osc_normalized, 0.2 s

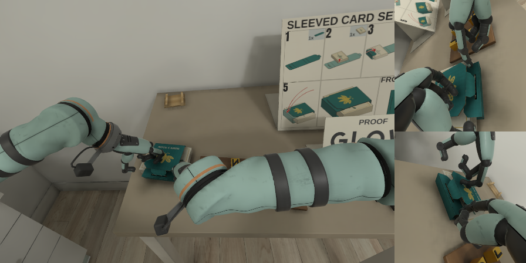R 410 177 27, 4 5 -100, 72 69 6, 0, tips 28 66 80, 25 92 102, 5 34 54. L 427 299 42, -6 6 -100, -70 71 9, 28, tips 13 -11 90, 13 -67 92, 5 -37 62. Base. Head 22 30. Camera 224 35 439, 63 32 -70, 36 -93 -10

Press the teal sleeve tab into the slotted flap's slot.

[0.007, 0.006, 0.000, 0.000, 0.000, 0.000, 1.00, 0.000, 0.000, 0.000, 0.000, 0.000, 0.000, 0.000, 0.000, 0.000, -0.004, 0.000, -0.008, 0.000, 0.000, 0.000, 0.31, 0.000, 0.000, 0.000, 0.000, 0.000, 0.000, 0.000, 0.000, 0.000, 0.000, 0.000, 0.000, 0.000, 0.000]
